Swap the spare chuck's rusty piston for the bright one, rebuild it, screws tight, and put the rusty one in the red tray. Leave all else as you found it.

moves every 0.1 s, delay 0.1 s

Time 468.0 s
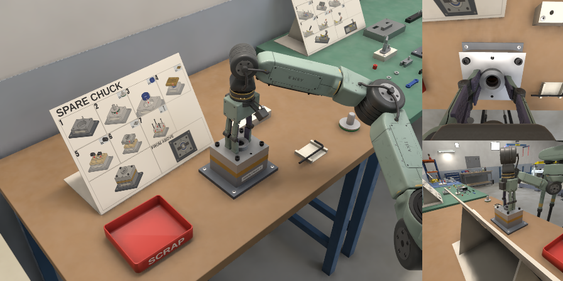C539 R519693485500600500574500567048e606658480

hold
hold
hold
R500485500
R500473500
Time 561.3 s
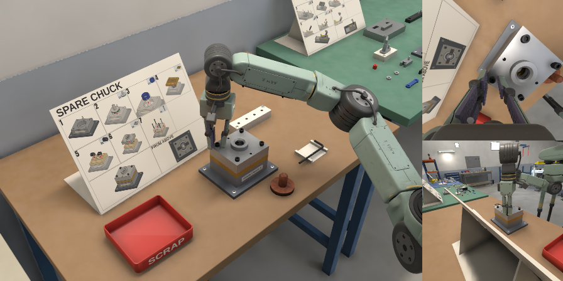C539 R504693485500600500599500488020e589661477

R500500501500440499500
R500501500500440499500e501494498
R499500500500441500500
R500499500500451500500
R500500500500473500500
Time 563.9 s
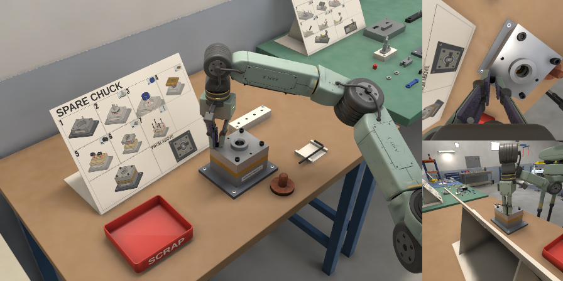C539 R504693485500600500591500459010e591654475

R499501500501560500500
R499501500501561500500e501496498
R499501500500560500500
R499501501500559501500e501497499
R499501501500560501500e500503502
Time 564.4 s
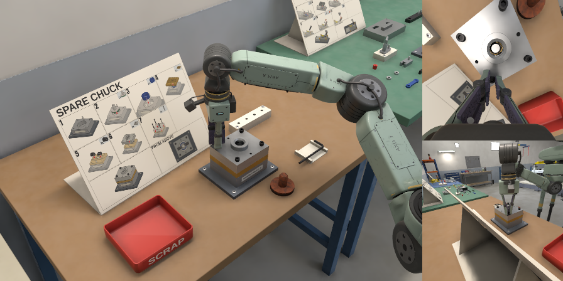C539 R504693485500600500504500400010e591651473

R499501501500560500500
R499501501500559500500e500500500
R500501501501559500500e500502501
R500501501501560500500e500500500
R500501501500559500500e500502501
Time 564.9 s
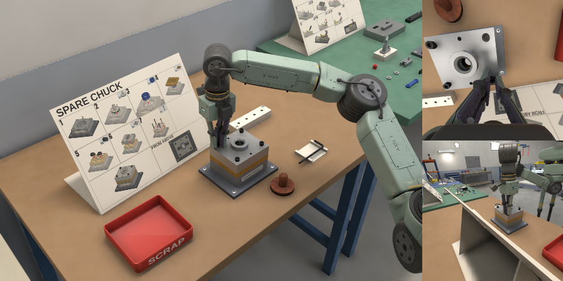C539 R503693485500600500411500454010e591651473

R500501501500560500500
R500501500500559500500e500500500
R500501500500551500511e500503502
R500501500500528500500
hold
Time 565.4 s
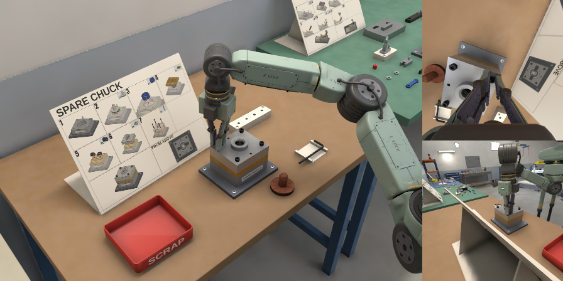C539 R504693485500600500416500554010e591651474

R500501500500501500500
hold
hold
R500499500500490500500
R500500500500467500500
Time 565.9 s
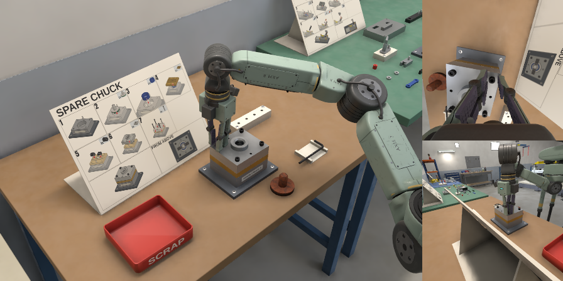C539 R504693485500600500421500561021e591651474

R500500499500449500500
R500501499500442500500
R500500499501440500500
R500500500501441500500
R500500500500440500500
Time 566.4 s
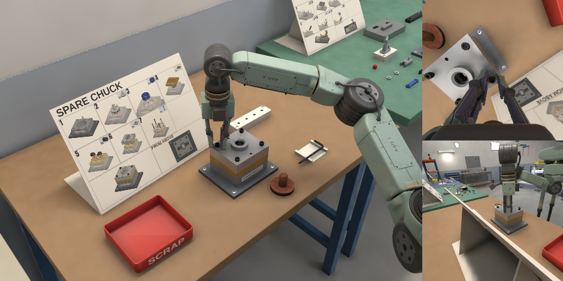C539 R504693485500600500402500479021e590655475

R500501500500441499500
R500500500500440500500
R500500500500441500500
R501500500500440500500
R500500500500441500500
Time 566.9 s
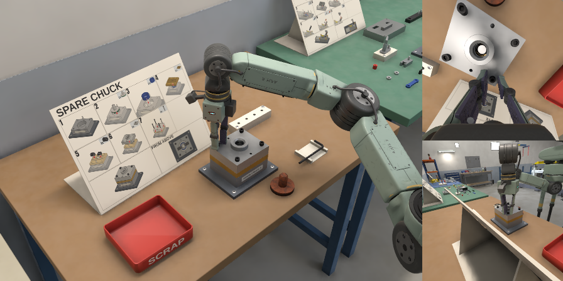C539 R504693485500600500477500403021e589660477

R500500500500440500500e500498499
R500501500500440500500
R501500500500440500500
R500500500500440500500e501499500
R500500500501441500500
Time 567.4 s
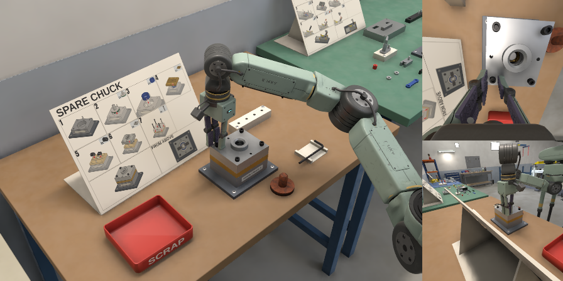C539 R504693485500600500578500438021e589662477

R501499500501440500500
R500500501500441500500e499503501
R499501501500441500500e501494498
R500500500500440500500
R501499500500440499500
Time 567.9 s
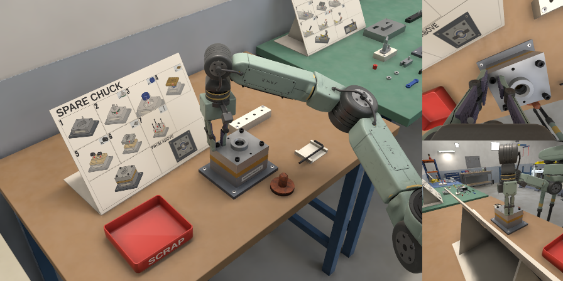C539 R504693485499600500591500542021e589661477

R499500500500449500500
R499501500500473500500
hold
hold
R500500500500500500479
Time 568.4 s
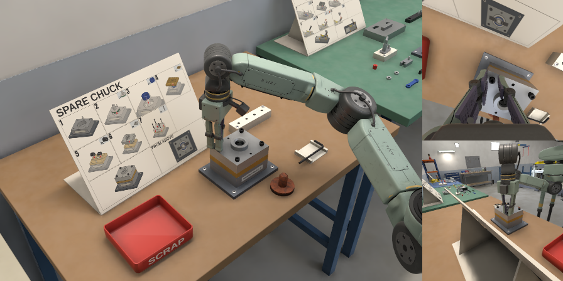C539 R504693485500600500543500590021e588663478

hold
hold
hold
hold
hold
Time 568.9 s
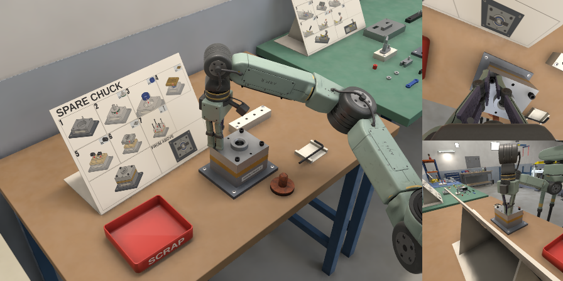C539 R504693485500600500543500591011e588663478

hold
hold
R500500500500502500500
R500500500500518500500
R500500500500538500500
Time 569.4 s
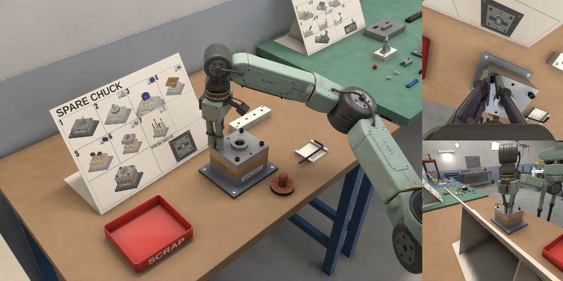C539 R504693485500600500544500590009e588663477

R500500499501549500500
R500500499501552500500
R500500499500553500500
R500500500500552500500
R499500500500552500500
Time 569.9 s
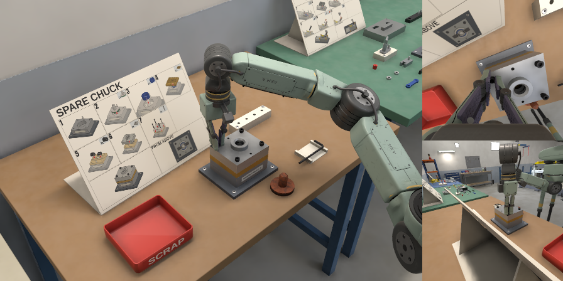C539 R504693485500600500597500525008e589659477

R499500500500552500500
R499500500500552500500e504489496
R499500500500552501500
R499500500501552500500
R499500500501553500500
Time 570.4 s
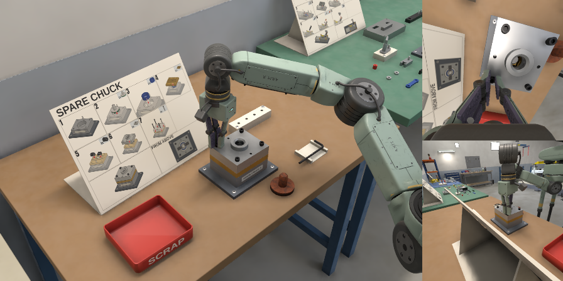C539 R504693485500600500575500434008e591654475

R499501500500552500500
R499501500500553500500
R499501500500552500500e500500500
R499501500500552500500
R499501500500552500500e500503501
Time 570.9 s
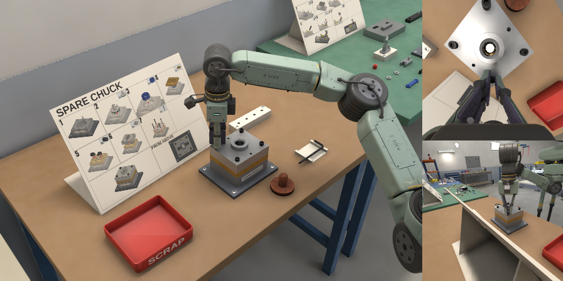C539 R504693485500600500486500401008e591651473

R499501501500552500500e500503501
R499501501500552500500
R500501501500552500500e500500500
R500501501500553500500e500503501
R500501501500553500500
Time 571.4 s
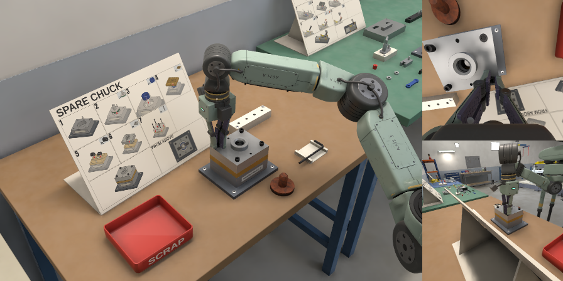C539 R503693485500600500410500457008e591650473

R500501500501553500500e500502501
R500501500501553500500
R500501500500552500500e501497499
R500501500500552500500e500503502
R500500500500484500500e500501500
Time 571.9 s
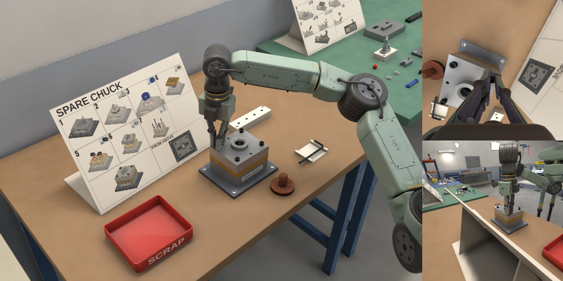C539 R504693485500600500414500551008e591650473

hold
hold
hold
hold
R500500500500500500515
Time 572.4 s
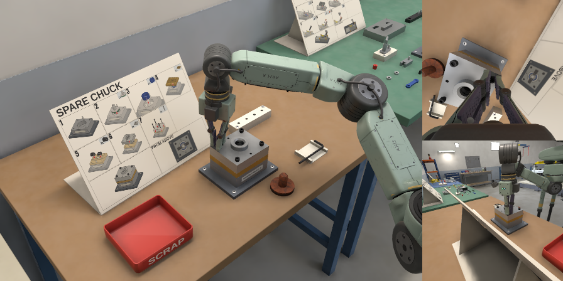C539 R503693485500600500408500539008e591650473

hold
hold
hold
hold
hold
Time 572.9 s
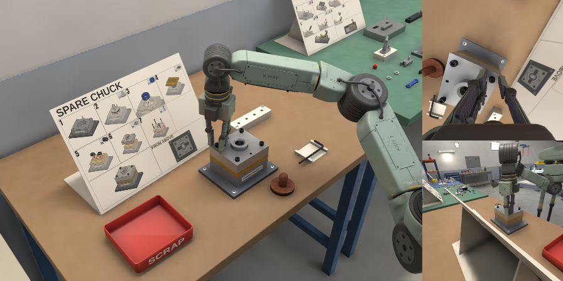C539 R504693485500600500408500539023e591650473

R500499500500491500500
R499495499500470500500
R499491499500453500500
R500490500500447500500
R501492501500446499500
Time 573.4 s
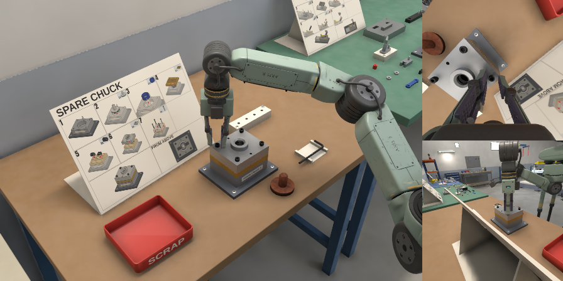C539 R503690485500600500400500491023e590652473

R503496503500444499500
R506499505500445500500
R510500509500446500500
R514500511500445500500
R515500513500445500500
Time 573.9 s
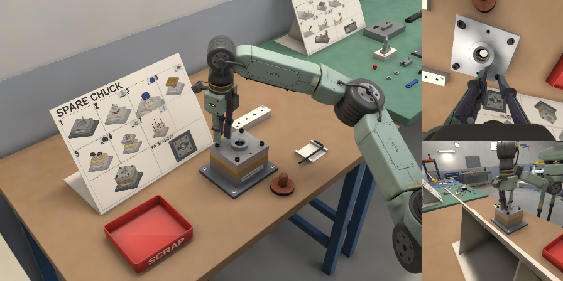C539 R507688488500600500457500410023e591655475

R517500514500445500500
R518500516500446499500
R517500515500446499500e513500503
R516500515500445500500e515497502
R516500513500445500500e512503504
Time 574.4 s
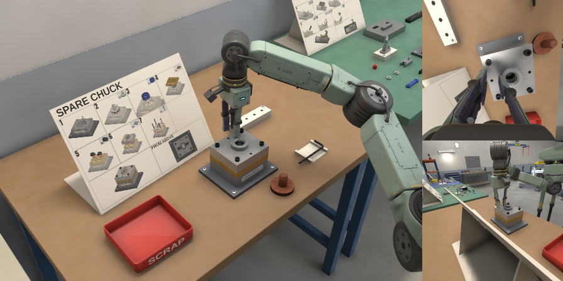C539 R516688496500600500554500416023e598659479

R513500511500444499500e508504503
R509501509500445499500e507498500
R506503506500446500500e505499501
R503505503500446500500
R501506501500445500500e501500501
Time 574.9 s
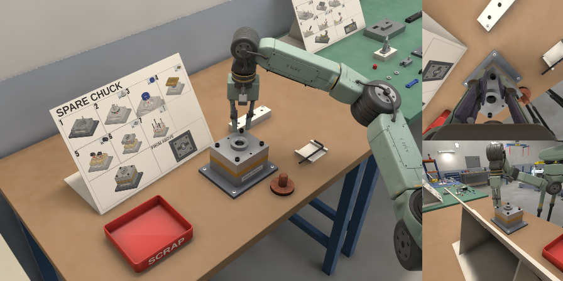C539 R521689500500600500600500503023e603659480

R500505500500445500500e502499500
R500504500500446500500e500503501
R500505501500453500500
R499503500500474500500
R500501500500493500500
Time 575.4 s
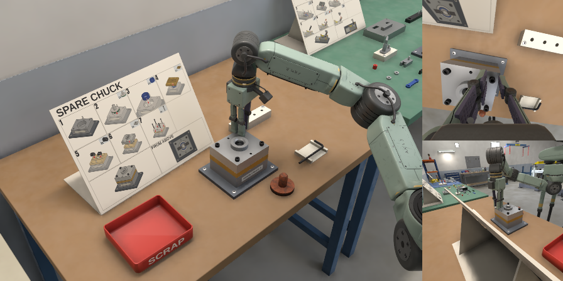C539 R521692501500600500558500581023e604661481

R500500500
hold
R500500500500500500476
hold
hold
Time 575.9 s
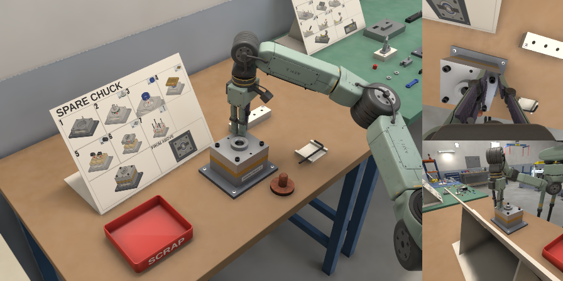C539 R521692501500600500556500583020e604662481

hold
hold
hold
hold
hold
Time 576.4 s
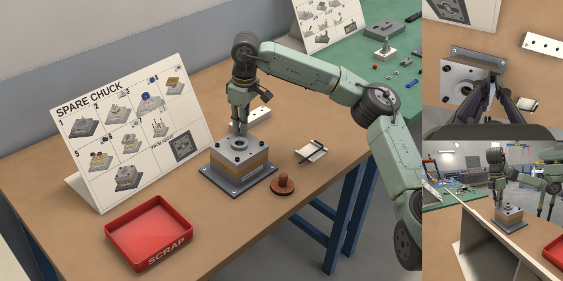C539 R521692501500600500556500583009e604662481

R499500500500510500500
R499500499500532500500
R500501499500551500500
R500501499500559500500
R499501499500560500500
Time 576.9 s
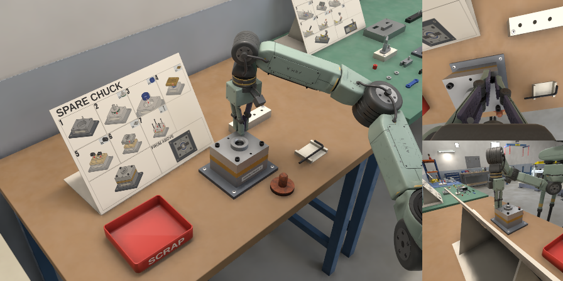C539 R521692501500600500591500542008e604660480

R499501499500560500500
R499501499500561500500
R499501500500561500500
R499501500500560500500
R499501500500560500500
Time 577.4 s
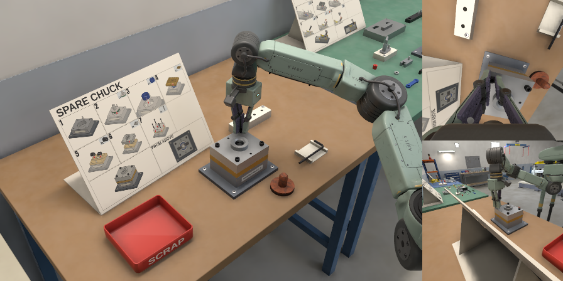C539 R521692500500600500577500436008e605655478

R499501500500560500500
R499501500500559500500
R499501500500560500500e500495498
R499501500500559500500e499499500
R499501500500560500500e498503502
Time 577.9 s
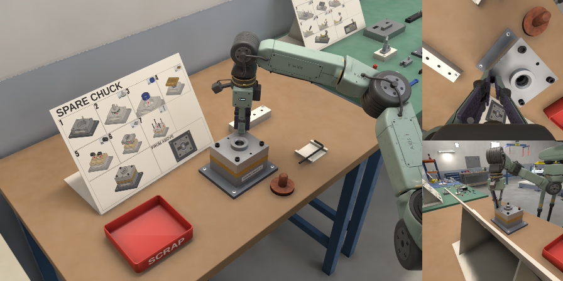C539 R521692500500600500476500403008e606650476

R499501500500559500500
R499501500500560500500e500502501
R499501501500560500500e499502501
R499501501500560500500e499500500
R500501501500560500500e499501501
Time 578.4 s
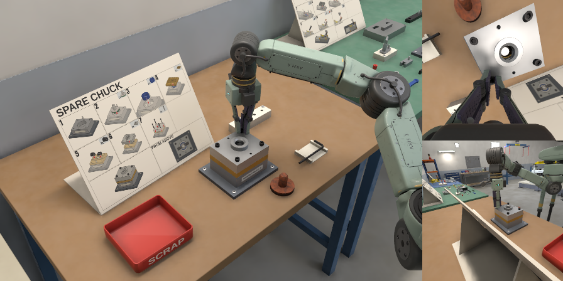C539 R521692500500600500402500479008e606651476

R500501500500559500500
R500501500500560500500e499502501
R500501500500551500512
R500501500500529500500
hold
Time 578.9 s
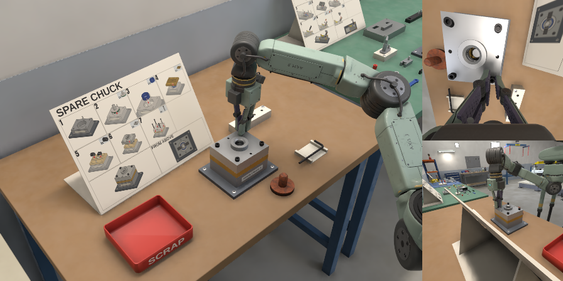C539 R521692501500600500430500571011e606650476

hold
R500500500500490500500
R500499500500468500500
R500500500500448500500e497513507
R500500500500441499500
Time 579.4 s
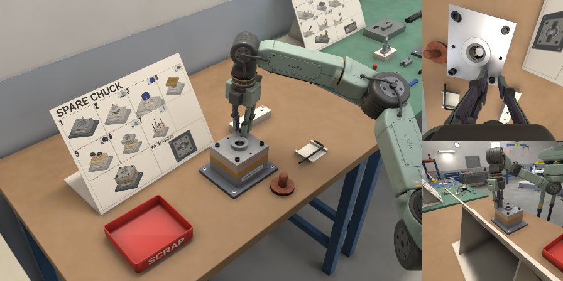C539 R521692500500600500412500547021e606651476

R500500500500442500500
R500500499500441500500
R501501500500440500500
R500500500500439500500
R500500500500441500500
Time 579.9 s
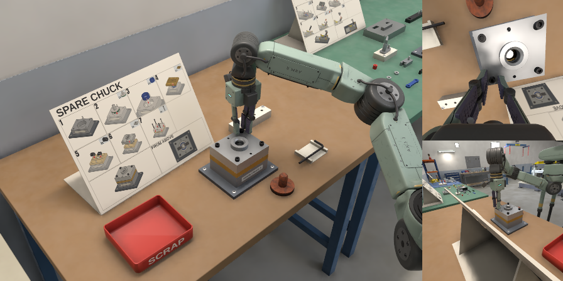C539 R521692501500600500418500442021e605658479

R500500499500440500500
R500500499500440500500
R500500500500441500500e501497499
R500500500500439500500
R501500501500439500500
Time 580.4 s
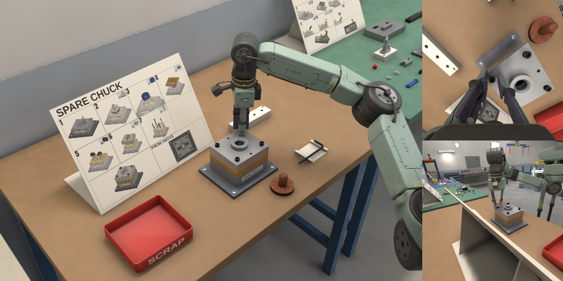C539 R521692500500600500516500401021e604660480

R500501500500440499500e501499499
R500500500500441499500
R500499500500440500500
R500500501499441500500e499504501
R500501501500440500500e501496499
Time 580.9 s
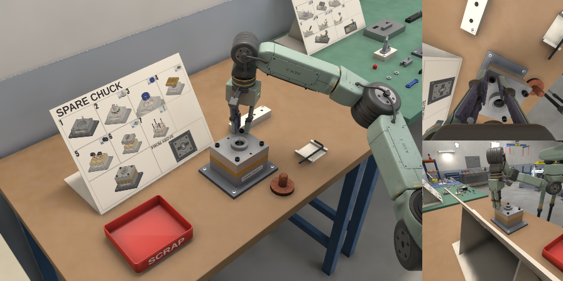C539 R521692500500600500596500472021e604661481

R500500500500440500500
R500500500500441500500
R500500500500440500500
R500500500500449500500
R500500500500472500500
